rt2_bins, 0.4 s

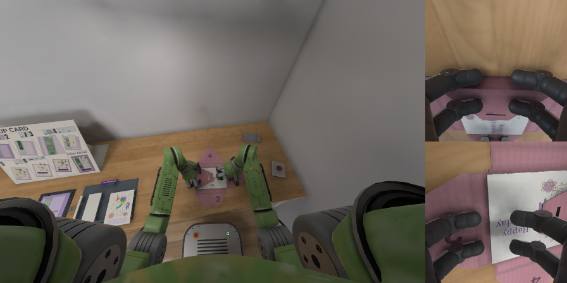R 384 -81 7, 0 32 -95, 0 95 32, 28, tips 18 -22 130, 18 22 130, -18 22 130, -18 -21 130. L 383 67 8, 0 -31 -95, 100 0 0, 28, tips 19 22 130, 18 -22 131, -18 -22 130, -18 22 130. Base. Head -2 55. Camera 102 -3 747, 57 -2 -82, -4 -100 0

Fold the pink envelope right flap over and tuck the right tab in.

0 127 128 128 128 128 128 198 128 128 128 128 128 128 128 128 128 128 128 128 128 127 124 128 128 128 197 128 128 128 128 128 128 128 128 128 128 128 128 128 128 128 128 128
